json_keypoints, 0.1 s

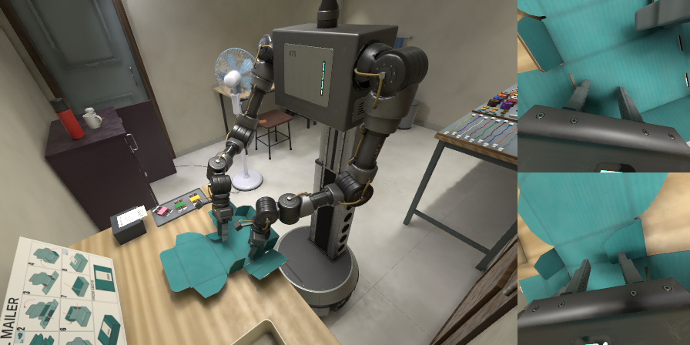R 529 -22 842, 31 36 -88, -2 -92 -39, 51. L 460 79 817, 29 -19 -94, -53 -85 0, 50. Base. Camera 690 583 1584, -41 -69 -60, -83 56 -8
{"right": {"points": [491.2, -66.1, 947.4, 529.6, 10.1, 856.0, 527.9, -54.7, 828.4]}, "left": {"points": [424.7, 101.0, 929.9, 441.3, 49.0, 817.4, 478.7, 108.3, 817.4]}, "base": [0.0, 0.0, 0.000]}

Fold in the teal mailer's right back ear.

{"right": {"points": [491.6, -65.9, 944.4, 530.1, 10.4, 853.2, 528.4, -54.3, 825.5]}, "left": {"points": [425.1, 100.6, 924.0, 440.9, 48.6, 811.4, 478.5, 107.8, 811.2]}, "base": [-0.1, 0.0, 0.000]}
